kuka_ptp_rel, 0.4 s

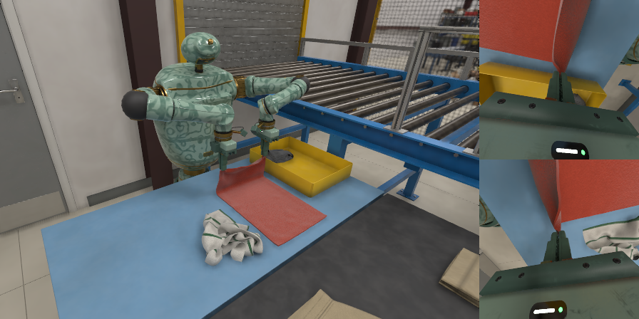R joints 117 31 -108 116 -108 91 -34, 428 -106 138, 0 -1 -100, 100 -2 0, 2. L joints 111 33 -101 115 -114 99 -41, 434 111 139, -1 0 -100, -100 2 1, 3. Torso joints 263. Base. Camera 1185 -648 655, -68 57 -46, 63 78 3

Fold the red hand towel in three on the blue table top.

R: PTP_REL {A1 -8.03, A2 -5.82, A3 -0.46, A4 -21.95, A5 -1.86, A6 -1.20, A7 16.46}
R: GRIP(0.0)
L: PTP_REL {A1 -7.37, A2 -6.55, A3 0.05, A4 -22.81, A5 -2.72, A6 -1.73, A7 16.54}
L: GRIP(0.0)
